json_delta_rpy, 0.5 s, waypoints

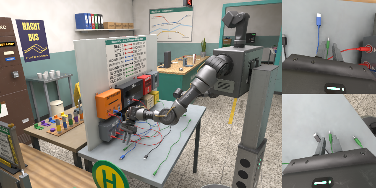R 512 -150 898, -8 -43 -90, -98 18 0, 24. L 508 574 899, -4 43 -90, 100 9 -1, 23. Base. Camera -390 1275 1622, 68 -66 -32, -70 -71 -3

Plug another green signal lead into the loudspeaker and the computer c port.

{"right": {"position": {"x": -0.9, "y": 1.0, "z": -24.3}, "rotation": {"roll": 0.0, "pitch": 0.1, "yaw": -5.4}}, "left": {"position": {"x": 1.4, "y": -2.1, "z": -23.7}, "rotation": {"roll": -0.1, "pitch": -0.3, "yaw": 6.5}, "grip": 0.15}, "base": {"forward": 0.1, "left": 0.0, "turn_left": 0.0}}
